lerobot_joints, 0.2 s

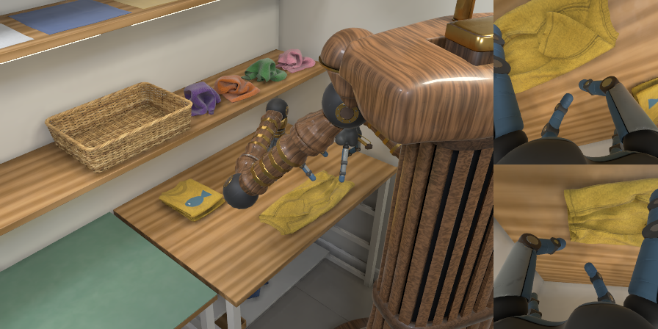R joints 3 9 -26 111 1 -100 -49, 630 -44 141, 32 8 -94, 26 95 17, 60, tips 0 -40 179, 145 0 158, 0 40 179, -146 0 157. L joints 59 40 -87 107 42 -105 -1, 598 227 129, 0 0 -100, -75 67 0, 24, tips 0 22 179, 146 0 158, 0 -21 179, -146 0 157. Torso joints 460. Base. Camera -841 788 1196, 80 -24 -55, -31 -95 -3
{"right_j1.pos": 2.5, "right_j2.pos": 9.4, "right_j3.pos": -25.7, "right_j4.pos": 111.0, "right_j5.pos": 1.2, "right_j6.pos": -100.2, "right_j7.pos": -49.2, "right_grip.pos": 31, "right_thumb_x.pos": 0.0, "right_thumb_y.pos": -39.7, "right_thumb_z.pos": 179.1, "right_index_x.pos": 145.5, "right_index_y.pos": 0.0, "right_index_z.pos": 157.7, "right_middle_x.pos": 0.3, "right_middle_y.pos": 40.1, "right_middle_z.pos": 179.0, "right_ring_x.pos": -145.7, "right_ring_y.pos": 0.0, "right_ring_z.pos": 157.5, "left_j1.pos": 58.8, "left_j2.pos": 40.4, "left_j3.pos": -87.2, "left_j4.pos": 107.1, "left_j5.pos": 42.1, "left_j6.pos": -104.6, "left_j7.pos": -1.3, "left_grip.pos": 12, "left_thumb_x.pos": 0.0, "left_thumb_y.pos": 22.0, "left_thumb_z.pos": 179.3, "left_index_x.pos": 145.5, "left_index_y.pos": 0.0, "left_index_z.pos": 157.8, "left_middle_x.pos": 0.0, "left_middle_y.pos": -21.4, "left_middle_z.pos": 178.6, "left_ring_x.pos": -146.0, "left_ring_y.pos": 0.0, "left_ring_z.pos": 157.4, "t1.pos": 460.0, "forward.pos": 0.0, "left.pos": 0.0, "turn_left.pos": 0.0}

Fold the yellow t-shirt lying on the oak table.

{"right_j1.pos": 8.4, "right_j2.pos": 9.8, "right_j3.pos": -32.2, "right_j4.pos": 110.8, "right_j5.pos": 1.8, "right_j6.pos": -100.3, "right_j7.pos": -48.4, "right_grip.pos": 31, "right_thumb_x.pos": 0.0, "right_thumb_y.pos": -38.9, "right_thumb_z.pos": 179.1, "right_index_x.pos": 145.0, "right_index_y.pos": 0.0, "right_index_z.pos": 157.5, "right_middle_x.pos": 0.4, "right_middle_y.pos": 40.0, "right_middle_z.pos": 179.0, "right_ring_x.pos": -146.0, "right_ring_y.pos": 0.0, "right_ring_z.pos": 157.0, "left_j1.pos": 58.8, "left_j2.pos": 40.4, "left_j3.pos": -87.2, "left_j4.pos": 107.1, "left_j5.pos": 42.1, "left_j6.pos": -104.6, "left_j7.pos": -1.3, "left_grip.pos": 12, "left_thumb_x.pos": 0.0, "left_thumb_y.pos": 22.0, "left_thumb_z.pos": 179.3, "left_index_x.pos": 145.6, "left_index_y.pos": 0.0, "left_index_z.pos": 157.7, "left_middle_x.pos": 0.0, "left_middle_y.pos": -21.8, "left_middle_z.pos": 178.8, "left_ring_x.pos": -146.4, "left_ring_y.pos": 0.0, "left_ring_z.pos": 157.8, "t1.pos": 460.3, "forward.pos": 0.0, "left.pos": -0.3, "turn_left.pos": 0.0}
